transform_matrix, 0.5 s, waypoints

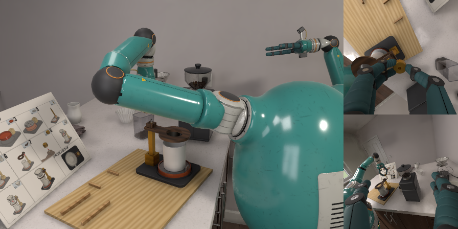R 400 -195 392, 26 96 -7, 92 -27 -30, 126, tips 0 -75 146, 12 74 147, -12 74 147. L 298 397 235, 0 1 -100, 99 14 0, 17, tips 0 17 145, 12 -17 146, -12 -17 147. Base. Camera -678 617 579, 89 -29 -35, -31 -95 -1
right matrix: 0.303 0.917 0.258 0.400 -0.015 -0.266 0.964 -0.195 0.953 -0.296 -0.067 0.392; gripper: 0.126; thumb: 0.000 -0.075 0.146; index: 0.012 0.074 0.147; middle: -0.012 0.074 0.147
left matrix: -0.140 0.990 -0.005 0.298 0.990 0.140 0.015 0.397 0.015 -0.003 -1.000 0.235; gripper: 0.017; thumb: 0.000 0.017 0.145; index: 0.012 -0.017 0.146; middle: -0.012 -0.017 0.147
base: 0.000 0.000 0.000

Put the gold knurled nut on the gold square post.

left matrix: -0.656 0.755 -0.004 0.284 0.755 0.656 0.012 0.379 0.012 0.005 -1.000 0.229; gripper: 0.002; thumb: 0.000 0.004 0.140; index: 0.012 -0.009 0.142; middle: -0.012 -0.006 0.143
